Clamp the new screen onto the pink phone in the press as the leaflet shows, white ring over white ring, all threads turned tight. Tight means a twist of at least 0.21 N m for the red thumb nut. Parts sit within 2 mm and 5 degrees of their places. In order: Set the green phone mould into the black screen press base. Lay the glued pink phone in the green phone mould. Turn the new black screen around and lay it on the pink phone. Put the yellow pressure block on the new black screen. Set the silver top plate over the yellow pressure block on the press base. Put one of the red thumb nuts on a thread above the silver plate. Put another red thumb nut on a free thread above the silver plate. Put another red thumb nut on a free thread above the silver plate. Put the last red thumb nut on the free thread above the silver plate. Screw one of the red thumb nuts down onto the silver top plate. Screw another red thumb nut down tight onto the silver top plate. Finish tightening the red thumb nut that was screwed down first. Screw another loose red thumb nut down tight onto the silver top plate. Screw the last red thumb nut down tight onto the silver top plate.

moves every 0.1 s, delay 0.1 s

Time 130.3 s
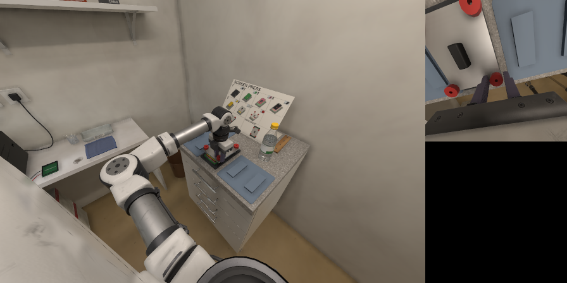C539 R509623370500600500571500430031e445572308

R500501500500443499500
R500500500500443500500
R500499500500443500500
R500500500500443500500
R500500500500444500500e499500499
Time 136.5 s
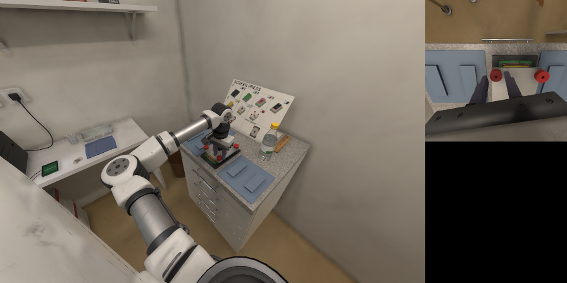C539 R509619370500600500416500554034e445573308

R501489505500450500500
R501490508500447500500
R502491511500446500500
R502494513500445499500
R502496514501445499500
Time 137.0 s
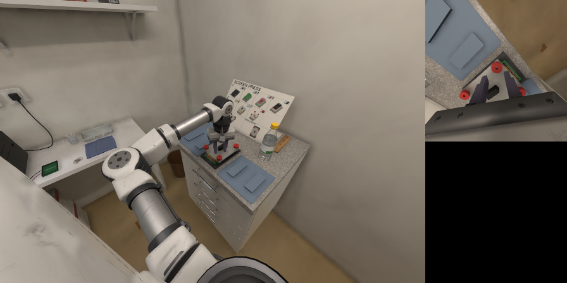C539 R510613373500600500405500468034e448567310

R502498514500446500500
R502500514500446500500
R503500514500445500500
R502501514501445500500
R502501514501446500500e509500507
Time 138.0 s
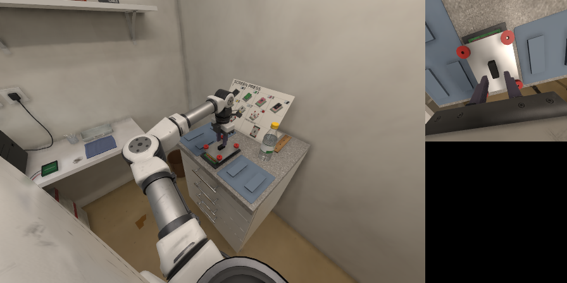C539 R512613388500600499569500428034e458563317

R502503514501446500500
R502502514501446500500
R502502514500445499500
R502503514500445499500
R502503514500445500500
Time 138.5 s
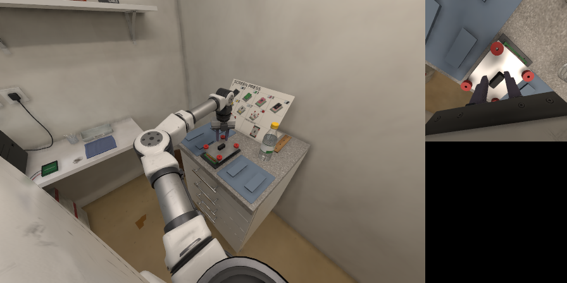C539 R513614396500600500598500520034e463561321

R503502514501446500500
R502502514501446500500
R502502514500445500500
R502502514500445500500
R503501513500448500500
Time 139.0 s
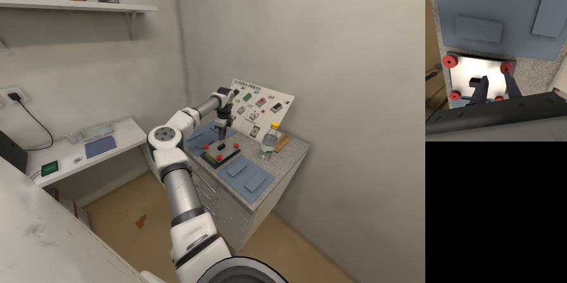C539 R514616403500600500536500593034e471560325

R502500512501452500500
R501500509501464500500e508503504
R501500506500478499500
R500500503500489499500
R500500501500495500500
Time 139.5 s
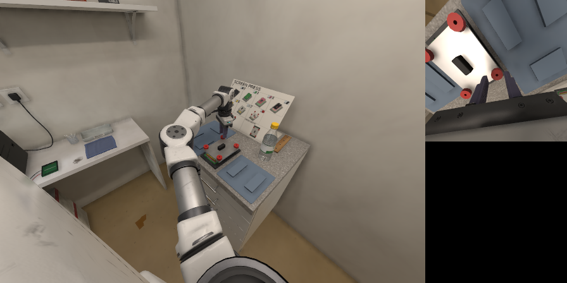C539 R515616409500600500463500593034e476561327

hold
hold
hold
R500505500
R500511500
R500514500
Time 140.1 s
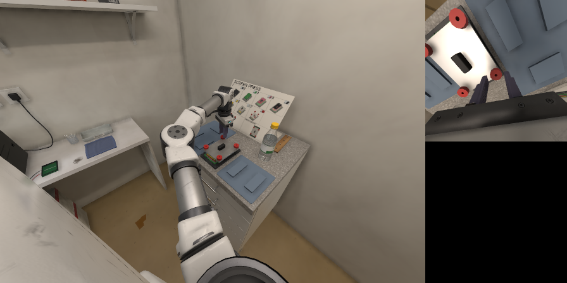C539 R515617409500600500459500591034e477561327

R500513500
R500508500
hold
hold
R501500500500499500481
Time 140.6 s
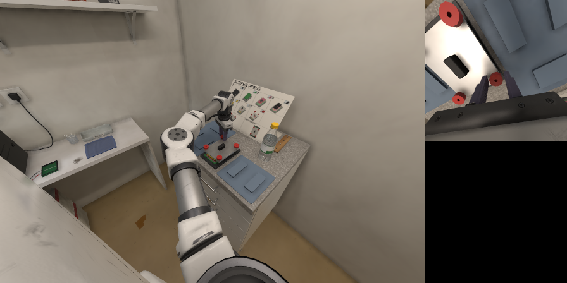C539 R515622409500600500459500591034e476564328

hold
R500500500500500500500
hold
hold
hold
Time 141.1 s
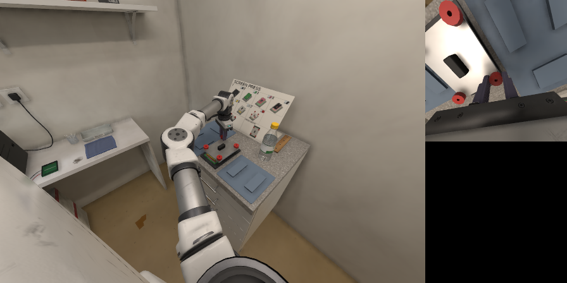C539 R515622409500600500459500591026e476564328

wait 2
R500500500500523500500
R500500500500546500500
R500500500500556501500
R500500500500557501500
R500500500500557500500
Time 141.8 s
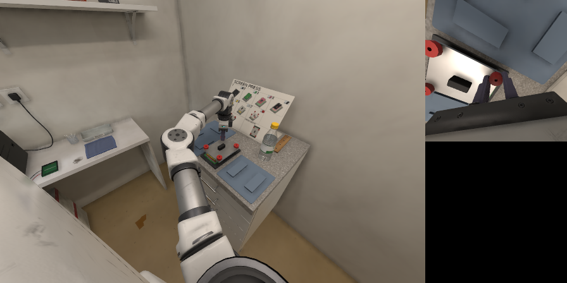C539 R515622409500600500521500598026e476564328

R500500500500557500500
R500500500500557500500
R500500500500557500500
R500500500500557501500
R500500500500557501500
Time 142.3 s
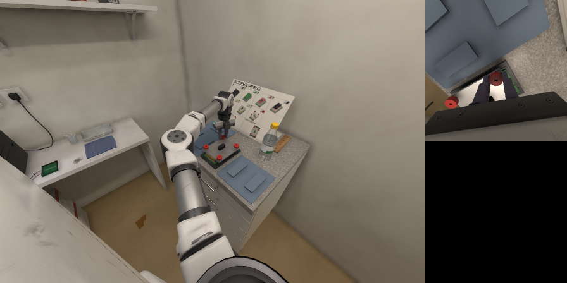C539 R515622409500600500595500531026e476565328

R500500500500557500500
R500500500500556500500
R500500500500556501500
R500500500500557501500
R500500500500557501500
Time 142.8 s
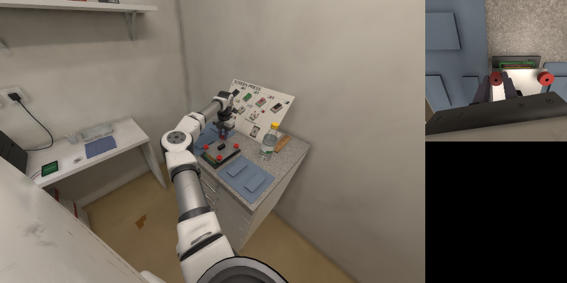C539 R515622409500600500575500434026e476566328

R500500500500557501500
R500500500500557501500
R500500500501557500500
R501500500501557500500
R501500500500557501500
